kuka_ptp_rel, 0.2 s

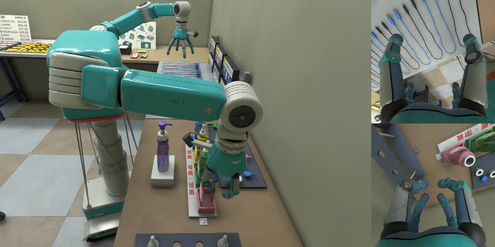R joints 45 114 -56 76 115 -85 -27, 304 -705 225, 0 0 -100, 100 8 0, 28, tips 0 -20 123, 20 0 123, 0 21 123, -21 0 123. L joints 105 49 -74 91 -70 97 -25, 463 139 294, 0 0 -100, 0 -100 0, 126, tips 0 73 123, 73 0 123, 0 -73 123, -73 0 123. Torso joints 414. Base. Camera 118 -954 602, 28 77 -57, 95 -31 5

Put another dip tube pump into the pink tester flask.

R: PTP_REL {A1 -0.54, A2 -3.40, A3 -0.66, A4 -13.43, A5 -0.65, A6 -2.10, A7 -7.44}
R: GRIP(27.3)
L: PTP_REL {A1 0.00, A2 0.10, A3 0.03, A4 0.15, A5 0.02, A6 -0.02, A7 0.06}
